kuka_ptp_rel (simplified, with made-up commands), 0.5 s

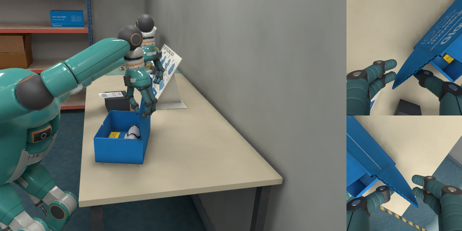R joints 144 40 -68 61 -78 106 -104, 592 -17 218, 11 10 -99, 94 -32 7, 24, tips 0 -20 145, 12 21 146, -12 20 146. L joints 134 90 -58 102 -70 113 -74, 481 303 220, 15 -3 -99, -54 -84 -6, 25, tips 0 21 145, 12 -20 146, -12 -20 146. Torso joints 278. Base. Camera 1013 -863 591, -32 87 -38, 93 36 3

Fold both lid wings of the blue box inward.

R: PTP_REL {A1 0.33, A2 5.30, A3 -0.81, A4 13.06, A5 0.80, A6 -3.24, A7 46.60}
R: GRIP(5.9)
R: SET_thumb({thumb_x 0.0, thumb_y 7.1, thumb_z -2.8})
R: SET_index({index_x 0.0, index_y -4.9, index_z -1.4})
R: SET_middle({middle_x 0.0, middle_y -5.4, middle_z -1.3})
L: PTP_REL {A1 3.71, A2 1.73, A3 -2.06, A4 7.67, A5 0.66, A6 -1.33, A7 44.80}
L: GRIP(5.2)
L: SET_thumb({thumb_x 0.0, thumb_y -8.1, thumb_z -2.3})
L: SET_index({index_x 0.0, index_y 6.3, index_z -2.0})
L: SET_middle({middle_x 0.0, middle_y 6.3, middle_z -1.1})
SET_torso({t1 -1.4})
